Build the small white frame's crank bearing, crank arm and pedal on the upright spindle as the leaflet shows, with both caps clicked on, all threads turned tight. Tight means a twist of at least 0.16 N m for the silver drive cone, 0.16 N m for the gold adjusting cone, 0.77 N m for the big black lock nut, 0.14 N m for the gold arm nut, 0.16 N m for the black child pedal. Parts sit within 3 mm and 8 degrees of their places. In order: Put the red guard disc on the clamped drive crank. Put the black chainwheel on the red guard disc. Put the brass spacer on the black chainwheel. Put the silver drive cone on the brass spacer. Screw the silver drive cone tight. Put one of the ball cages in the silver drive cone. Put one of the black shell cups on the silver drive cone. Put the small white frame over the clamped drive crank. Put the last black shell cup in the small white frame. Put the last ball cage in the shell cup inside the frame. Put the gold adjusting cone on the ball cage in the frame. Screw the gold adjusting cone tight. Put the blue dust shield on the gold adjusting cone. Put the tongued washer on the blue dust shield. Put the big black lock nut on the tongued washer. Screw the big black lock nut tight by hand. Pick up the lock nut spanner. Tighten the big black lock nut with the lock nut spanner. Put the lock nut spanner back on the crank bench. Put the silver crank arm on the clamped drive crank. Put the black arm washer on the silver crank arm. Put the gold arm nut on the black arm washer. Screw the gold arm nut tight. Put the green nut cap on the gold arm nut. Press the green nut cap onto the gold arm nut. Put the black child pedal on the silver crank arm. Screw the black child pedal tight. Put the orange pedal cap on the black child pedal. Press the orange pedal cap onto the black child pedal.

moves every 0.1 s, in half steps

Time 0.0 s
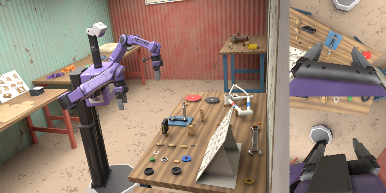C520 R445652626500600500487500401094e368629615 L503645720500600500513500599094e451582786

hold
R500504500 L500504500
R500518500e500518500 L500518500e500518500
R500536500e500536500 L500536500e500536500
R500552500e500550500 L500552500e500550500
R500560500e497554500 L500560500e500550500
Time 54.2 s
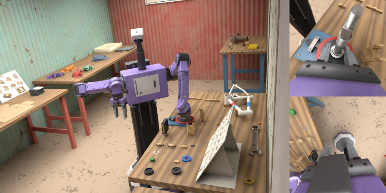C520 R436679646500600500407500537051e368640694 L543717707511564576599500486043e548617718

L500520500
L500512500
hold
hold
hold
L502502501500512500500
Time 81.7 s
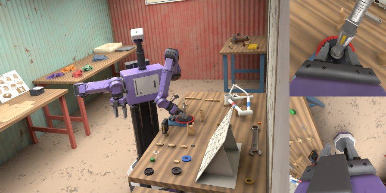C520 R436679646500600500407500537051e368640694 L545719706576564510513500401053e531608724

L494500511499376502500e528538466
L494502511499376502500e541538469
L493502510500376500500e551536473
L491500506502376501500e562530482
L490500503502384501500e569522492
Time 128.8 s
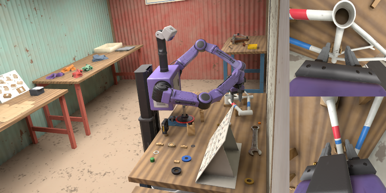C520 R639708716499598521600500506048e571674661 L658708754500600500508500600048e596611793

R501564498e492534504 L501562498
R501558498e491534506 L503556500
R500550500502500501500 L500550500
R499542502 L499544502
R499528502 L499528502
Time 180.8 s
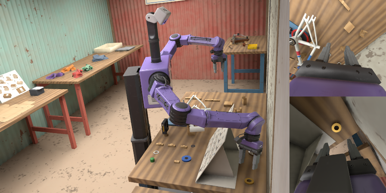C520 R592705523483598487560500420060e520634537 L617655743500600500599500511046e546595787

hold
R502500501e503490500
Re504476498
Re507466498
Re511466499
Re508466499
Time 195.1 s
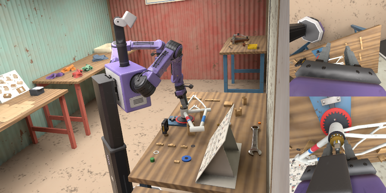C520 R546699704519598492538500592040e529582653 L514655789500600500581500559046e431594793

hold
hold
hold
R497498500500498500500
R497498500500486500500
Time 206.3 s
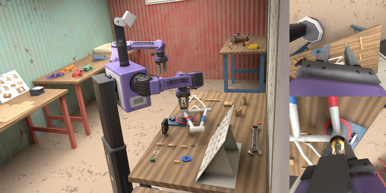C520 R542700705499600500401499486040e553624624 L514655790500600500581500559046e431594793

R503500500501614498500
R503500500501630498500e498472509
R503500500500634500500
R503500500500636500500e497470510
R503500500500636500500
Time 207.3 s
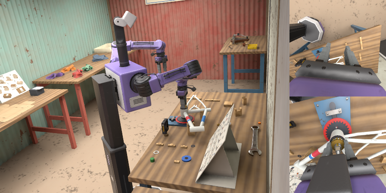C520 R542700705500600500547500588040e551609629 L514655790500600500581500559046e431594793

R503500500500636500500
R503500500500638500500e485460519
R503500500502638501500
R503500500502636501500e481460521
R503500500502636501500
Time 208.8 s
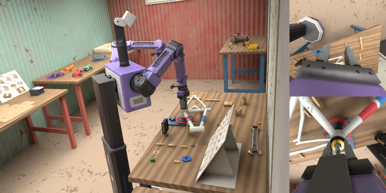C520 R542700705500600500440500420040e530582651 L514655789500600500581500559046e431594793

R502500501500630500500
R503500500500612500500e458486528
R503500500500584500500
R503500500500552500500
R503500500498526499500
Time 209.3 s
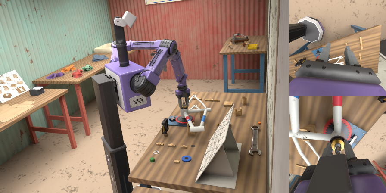C520 R542700705500600500402500478040e522580657 L514655790500600500581500559046e431594793

hold
hold
hold
R503500500500500500513
hold
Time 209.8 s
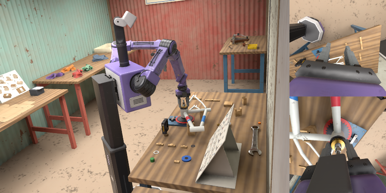C520 R543700705500600500402500481053e521579657 L514655790500600500581500559046e431594793

hold
R500500500
R497500500498490499500
R497498500498474499500
R498500499500446500500e522504484
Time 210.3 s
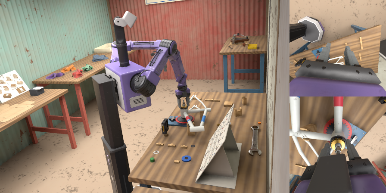C520 R543700705500600499404500471053e521580657 L514655790500600500581500559046e431594793

R500500500500414500500
R501500498500386500500e547514465
R501500498500372500500
R501500498500366500500
R500500500500364500500e549528459
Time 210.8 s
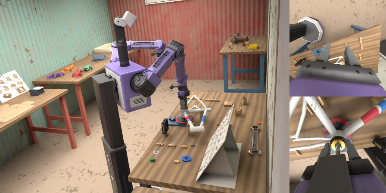C520 R543700705500600500468500405053e531583650 L514655790500600500581500559046e431594793

R500500500500364500500
R500500500500364500500e549536459
R500500500500366500500
R500500500500366500500e542542462
R500500500500364500500
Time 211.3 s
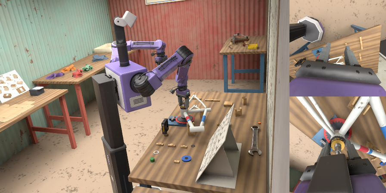C520 R543700705500600500570500428053e541591641 L514655790500600500581500559046e431594793

R500500500500364500500e534544466
R500500500501364498500
R500502500501364498500e527544468
R500502500498364499500
R501500498498364499500e520546477
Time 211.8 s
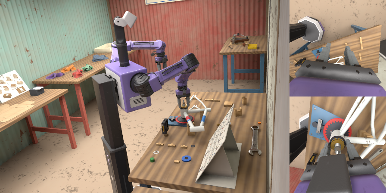C520 R543700705500600500596500530053e548601634 L514655789500600500581500559046e431594793

R501498498498364499500
R498500499500364500500e517544475
R500500500500364500500
R500502500500364500500e512542481
R500500500500364500500
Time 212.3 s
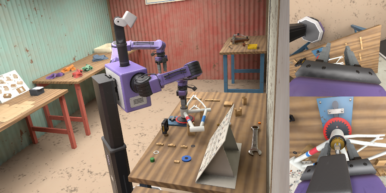C520 R543700705500600500517500599053e551610629 L514655790500600500581500559046e431594793

R500500500500364500500e508538483
R500500500501366498500
R500500500501370498500e505538486
R498500499500390500500
R498500499500418500500
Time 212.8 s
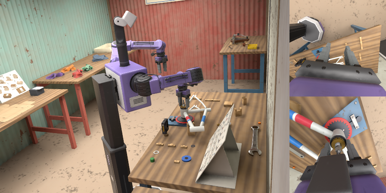C520 R543700705500600500426500568053e553618626 L514655790500600500581500559046e431594793

R500500500500450500500
hold
R500500500500494500460
R498500499500500500460
R498500499500500500460
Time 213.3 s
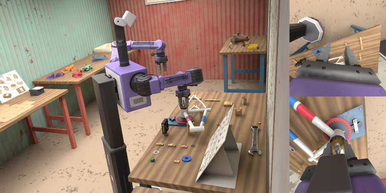C520 R542700705500600500417500555040e553619626 L514655790500600500581500559046e431594793

R502500497500500500490
R502500497498508499490
R502500497498524499490
R502500497500550500500e500494500
R501500498500582500500
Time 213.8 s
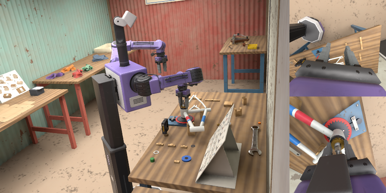C520 R542700705499600500429499571040e553619626 L514655790500600500581500559046e431594793

R501500498500608500500e497478510
R501500498500622500500
R501500498500628500500e495470514
R501500498500628500500
R500500500500628500500
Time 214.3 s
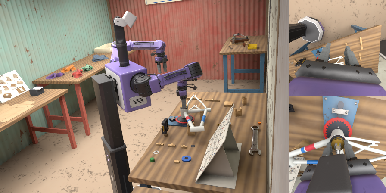C520 R543700705500600500520500598040e552612628 L514655790500600500581500559046e431594793

R500500500500628500500e491464516
R500500500502630501500
R502500501502630501500e488464516
R502500501502628501500
R502500501502628501500e484464521
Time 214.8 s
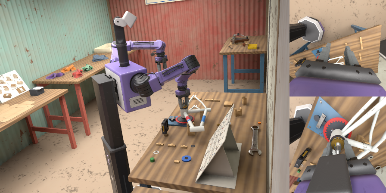C520 R542700705500600500591500542040e549603632 L514655789500600500581500559046e431594793

R502500501502628501500
R503500502502630501500e480464523
R503500502502630501500
R503500502502630501500e475464526
R503500502502628501500
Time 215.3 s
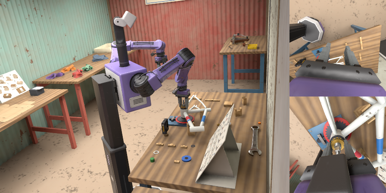C520 R542700705500600500576500435040e544594639 L514655789500600500581500559046e431594793

R503500502502628501500e470464530
R503500502502628501500
R504500501502630501500e463468532
R504500501500630500500
R504500501501630498500e458472536
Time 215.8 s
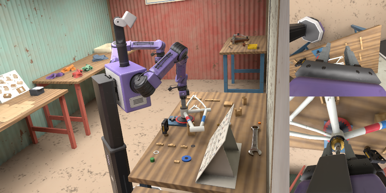C520 R542700705500600500483500401040e535586646 L514655790500600500581500559046e431594793

R504500501501626498500
R506500499500624500500
R506500499500606500500
R504500498501578498500
R504500498500548497500
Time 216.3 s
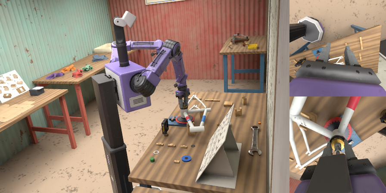C520 R542700705500600500416500445040e526581654 L514655790500600500581500559046e431594793

hold
R504500498500508500500
hold
hold
hold
R504500498500516500500e499500502
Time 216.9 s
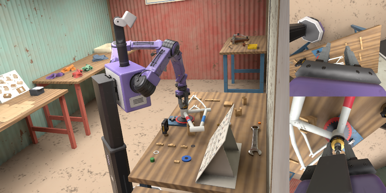C520 R542700705500600500413500451040e525580655 L514655790500600500581500559046e431594793

R504500498500528500500
R504500498500526500500
hold
hold
hold
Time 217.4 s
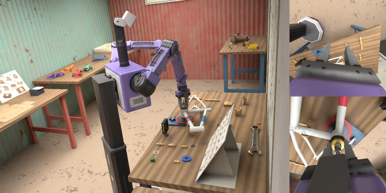C520 R542700705500600500407500464040e524580655 L514655790500600500581500559046e431594793

R504500498498500499513
hold
hold
R498502499
R497500500500492500500
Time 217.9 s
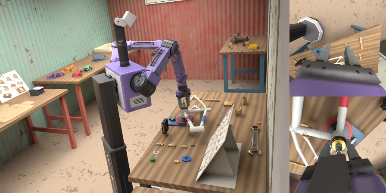C520 R543700705500600500407500464053e523580656 L515655790500600500581500559046e431594793

R497500500500482500500
R498500499500462500500
R500500500500438500500e529508479
R500500500500420500500
R501500498500412500500
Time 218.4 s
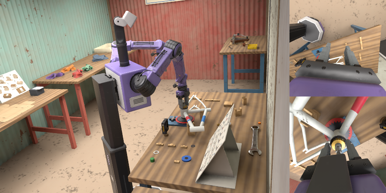C520 R543700705501600500431500428053e527581653 L514655790500600500581500559046e431594793

R500500500500422500500
R500500500500442500500
R500500500500466500500
R500500500500484500500
R498500499500496500460
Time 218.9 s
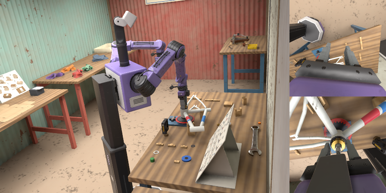C520 R543700705501600500460500408051e531583650 L514655790500600500581500559046e431594793

R500500500500500500460
R502500501500502500460
hold
R502500501500510500500
R502500501500524500500
R502500501500528500500e495498504
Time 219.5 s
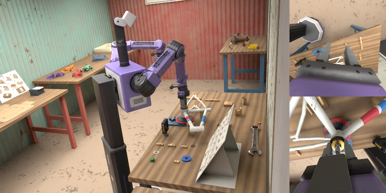C520 R543700705500600500456500410040e531583650 L514655789500600500581500559046e431594793

R502500501500520500500
hold
hold
hold
R502500501500518500500
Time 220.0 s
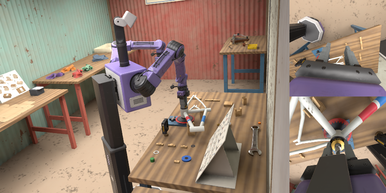C520 R543700705500600500449500414040e531583650 L514655789500600500581500559046e431594793

R502500501500532500500
R502500501500530500500
hold
hold
hold
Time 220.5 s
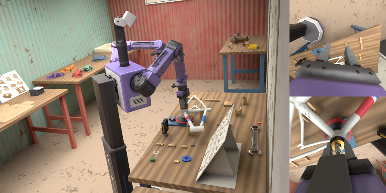C520 R543700705500600500437500422040e529582651 L514655789500600500581500559046e431594793

R502500501500518500500
R502500501500532500500
R502500501500528500500
R502500501500516500500
hold
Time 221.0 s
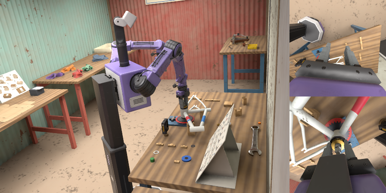C520 R543700705500600500428500431040e528581652 L514655789500600500581500559046e431594793

hold
R502500501500520500500
R502500501500532500500
R502500501500530500500
hold
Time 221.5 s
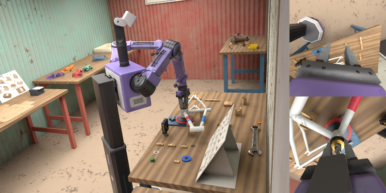C520 R542700705500600500420500441041e526581654 L514655790500600500581500559046e431594793

hold
hold
R502502501501506498512
hold
hold
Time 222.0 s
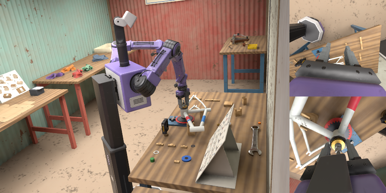C520 R543700705500600500418500442053e526581654 L514655790500600500581500559046e431594793

hold
R501492498
R500480497
R498456499e497476478
R500430500
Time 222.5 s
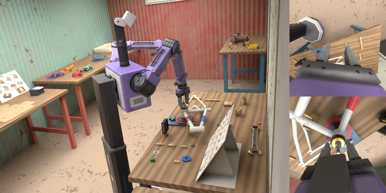C520 R543695705500600500418501443053e525578652 L514655790500600500581500559046e431594793

R499420492502496501520
R497426475502488501500
R493458447504476505500
R488496413505460506500e532480416
R485528388507448510500
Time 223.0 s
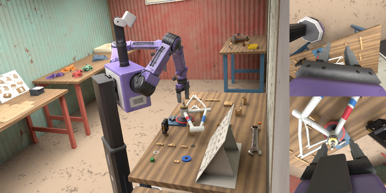C520 R541685694498600503430500429073e526569639 L514655790500600500581500559046e431594793

R482540375509440512500
R482544373507440513500
R480542371506440512500e544526390
R480542371503440512500e539534386
R478542370503438512500
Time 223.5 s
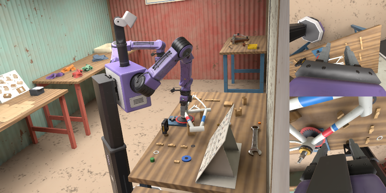C520 R537695664485599505471501404073e537573613 L514655790500600500581500559046e431594793

R480544369502440514500
R482544368500440513500
R482544368497440513500e506544404
R484542367495440514500e499544409
R482542365495440514500
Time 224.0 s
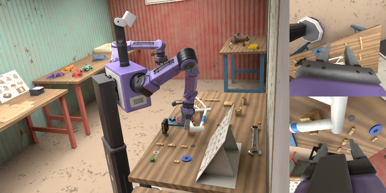C520 R532705634474596496519501402073e539583588 L514655790500600500581500559046e431594793

R484542362493438512500
R486542363493438512500e486526449
R487542362490440513500e489524459
R488542365489440511500e491520466
R491538367488442509500e494516478
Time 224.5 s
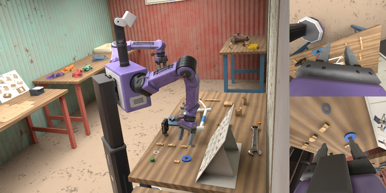C520 R528715603470593478563502423073e536590575 L514655790500600500581500559046e431594793

R492532386488450506500e497512488
R496524414489464504500
R500514447493478502500
hold
R504500491
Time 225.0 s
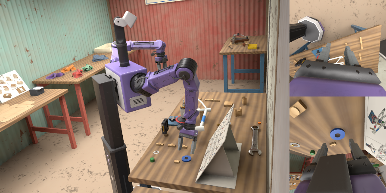C520 R527719588474591468579501439073e535592573 L514655790500600500581500559046e431594793

hold
R501500498498500499500
hold
hold
hold
R498504499
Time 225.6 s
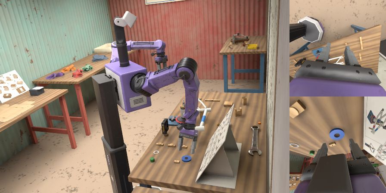C520 R527719588474591467579500439073e536592573 L514655790500600500581500559046e431594793

R498512496
R496524495
R495534494
R493540492e512540491
R494540491e509540489
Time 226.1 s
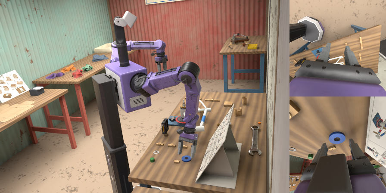C520 R526726587474591467579500439073e538598573 L514655790500600500581500559046e431594793

R495532494e508532493
R498522496498500499500e505524496
Re503512500
hold
hold
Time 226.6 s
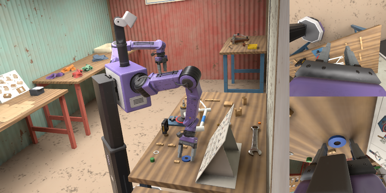C520 R526730586474590466579499439073e539603572 L514655790500600500581500559046e431594793

hold
R498500499500500500460
R498500499500500500460
R500500500500500500460
R500500500500500500490
R500500500500500500490
R500500500500500500490
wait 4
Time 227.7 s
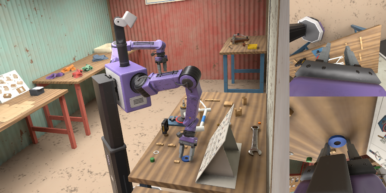C520 R526730586474591466579499439054e539602572 L514655790500600500581500559046e431594793

R500488500
R500472503500502500500
R503454525500512500500
R506440552500524500500
R513432588500542500500e494458518
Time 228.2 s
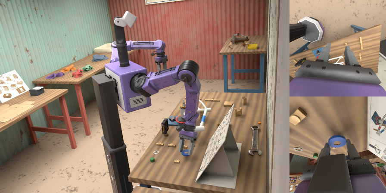C520 R527721592472591469572499431054e538596574 L514655789500600500581500559046e431594793

R518430615502556501500e499464524
R520430631500564503500e504470528
R521430637502564501500e506472535
R523430638502566501500e505474536
R524430639502566501500e504472538
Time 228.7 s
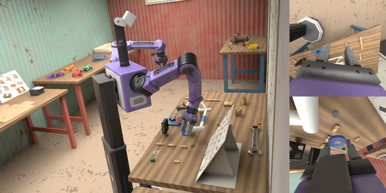C520 R532704622460591486530499405054e538588581 L514655790500600500581500559046e431594793

R524430639502568501500e504474541
R524430639502568501500e501472541
R526430641503568500500e500472543
R526430641503566500500e499472547
R527434642503566500500
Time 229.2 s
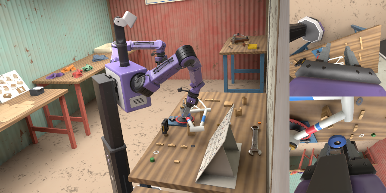C520 R537688654459591508478499402054e539580592 L514655790500600500581500559046e431594793

R529440640502566501500
R529454643502566501500
R531466644503564500500
R530482641503562500500e504496584
R529492633503558500500
